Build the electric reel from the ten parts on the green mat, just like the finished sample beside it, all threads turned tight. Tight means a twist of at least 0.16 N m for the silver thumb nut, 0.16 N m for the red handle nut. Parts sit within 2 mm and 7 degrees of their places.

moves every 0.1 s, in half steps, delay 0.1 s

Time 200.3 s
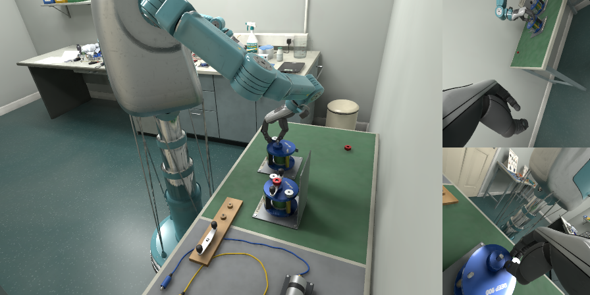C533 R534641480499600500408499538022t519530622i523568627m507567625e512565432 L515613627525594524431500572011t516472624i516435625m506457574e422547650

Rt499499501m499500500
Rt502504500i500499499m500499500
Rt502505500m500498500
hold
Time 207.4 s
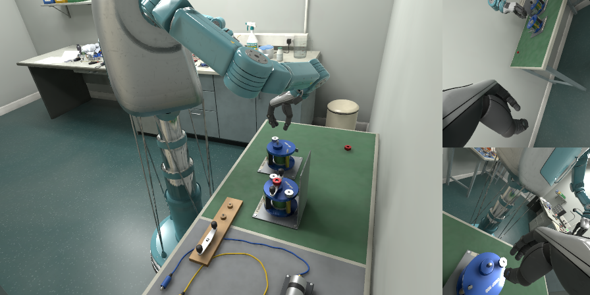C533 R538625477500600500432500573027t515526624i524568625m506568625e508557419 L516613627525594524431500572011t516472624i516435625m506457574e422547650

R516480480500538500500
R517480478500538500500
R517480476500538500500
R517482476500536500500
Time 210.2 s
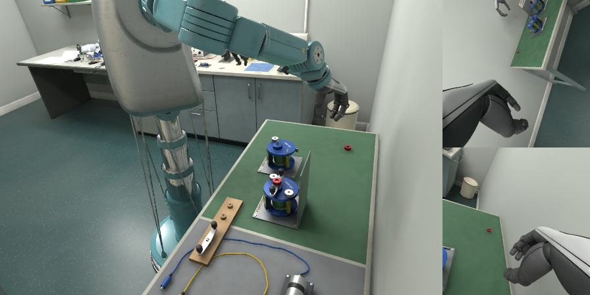C533 R566603441500600500594500534027t515525624i524568625m506568625e489525395 L516613627525594524431500572011t516472624i516435625m506457574e422547650

R521494474500540500500
R521500474500540500500
R519504474500538500500
R514510479500534500500
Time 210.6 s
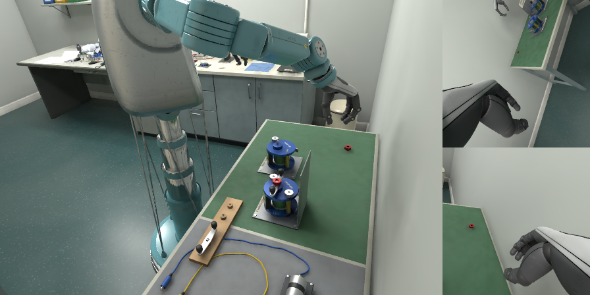C533 R571602436500600500600500506027t515525624i524568625m506568625e490527396 L516613627525594524431500572011t516472624i516435625m506457574e422547650

R509516489500528500500
R505512494498516500500
hold
hold
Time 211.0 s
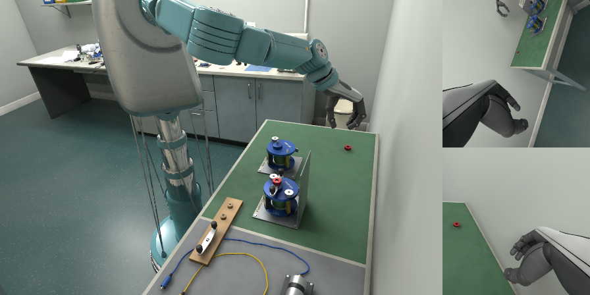C533 R573604433500600500599500489027t515525624i524568625m506568625e492531397 L516613627525594524431500572011t516472624i516435625m506457574e422547650

hold
B499499497
B498498490
B495495479
B493493467
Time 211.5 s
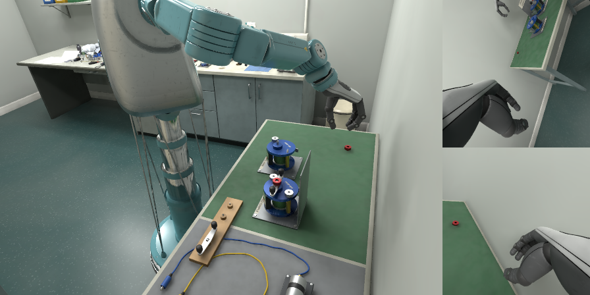C533 R571604431500600499599500488027t515525624i524568625m506568625e490531396 L517613625525594523431500573011t516472624i516435625m506457574e423547649

B490491456
B488489447
B486487440
B485485434
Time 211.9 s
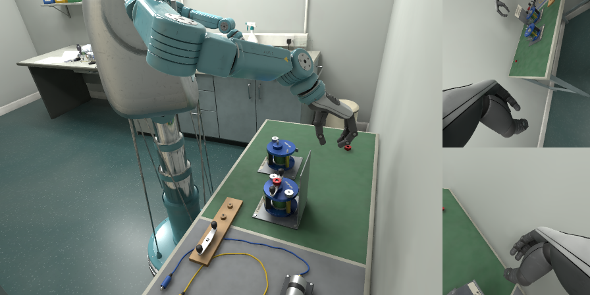C533 R556604409500600499597500476027t515525624i524568625m506568625e471531384 L527613609528594520441500581011t516472624i516435625m506457574e437547644

B484485428
B483484425
B482484423
B482484424
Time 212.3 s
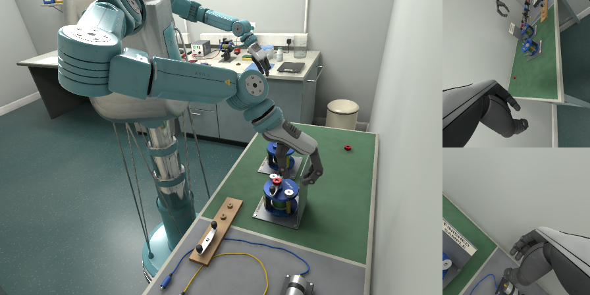C533 R525604376500600500589500455027t515525624i524568625m506568625e436531370 L539613577531594514460500592011t516472624i516435625m506457574e459547632

B483485425
R500500502 B484485429
R502500502500500500500 B485486434
B486488441
